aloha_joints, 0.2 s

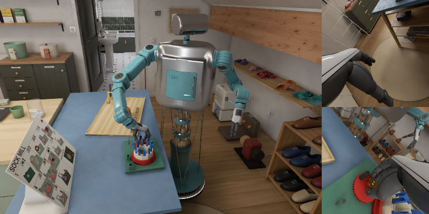R joints 67 23 -85 55 110 -79 -106, 457 -134 55, 0 1 -100, -66 75 0, 30, tips 15 24 124, 24 68 125, 7 69 125. L joints -45 14 34 144 38 -73 -4, 192 365 90, -14 -3 -99, -99 -5 14, 96, tips 15 12 123, 21 -106 124, 4 -106 125. Torso joints 392. Base. Camera 1375 311 794, -84 -30 -45, -34 94 1
[-0.787, 0.246, 0.599, 2.510, 0.668, -1.273, -0.075, 1.00, 0.015, 0.012, 0.123, 0.021, -0.106, 0.124, 0.004, -0.106, 0.125, 1.173, 0.393, -1.478, 0.966, 1.917, -1.383, -1.857, 0.31, 0.015, 0.024, 0.124, 0.024, 0.068, 0.125, 0.007, 0.069, 0.125, 0.392, 0.000, 0.000, 0.000]

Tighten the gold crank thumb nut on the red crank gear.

[-0.788, 0.246, 0.600, 2.510, 0.670, -1.272, -0.076, 1.00, 0.015, 0.012, 0.123, 0.021, -0.106, 0.124, 0.004, -0.106, 0.125, 1.210, 0.247, -1.515, 0.769, 1.862, -1.578, -2.159, 0.21, 0.015, 0.028, 0.124, 0.024, 0.063, 0.125, 0.007, 0.063, 0.125, 0.392, 0.000, 0.000, 0.000]
